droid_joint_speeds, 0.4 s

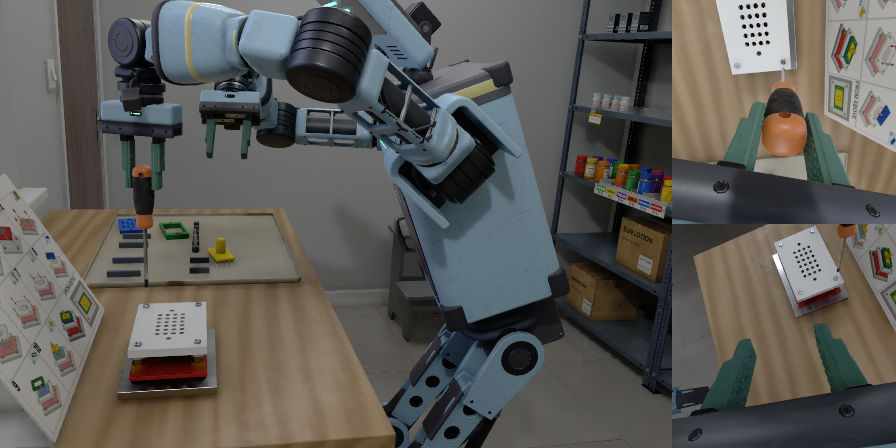R joints 109 9 -60 92 -86 78 -8, 451 123 309, -2 67 -74, 100 1 -1, 52. L joints -27 143 53 79 -58 87 113, 556 300 285, 1 0 -100, 99 -14 1, 33. Torso joints 444. Base. Camera 288 1273 491, -4 -96 -26, -100 3 5

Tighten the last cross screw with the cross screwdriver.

[0.00, 0.00, 0.00, 0.00, 0.00, 0.00, 0.00, 0.53, -0.01, 0.00, 0.01, -0.01, 0.00, 0.01, 0.03, 1.00, 0.000, 0.000, 0.000, 0.000]
